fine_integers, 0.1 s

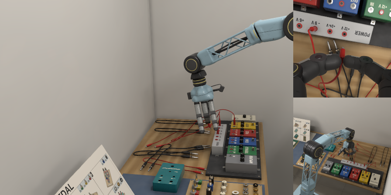R 671 -71 143, -20 -2 -98, -29 96 4, 2, tips 0 -13 159, 30 108 170, 0 12 161, -30 105 172. Base. Camera 241 1500 722, 41 -87 -27, -91 -41 -5
67093,-7116,14265,4323,-29104,-166,175,0,-1340,15943,3034,10779,17043,0,1165,16130,-3034,10545,17194,0,0,0

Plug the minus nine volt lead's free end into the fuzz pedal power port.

64267,-10790,15502,5625,-30053,-116,8,0,327,14818,3034,10746,17076,0,-1395,14320,-3034,10923,16937,1,0,4
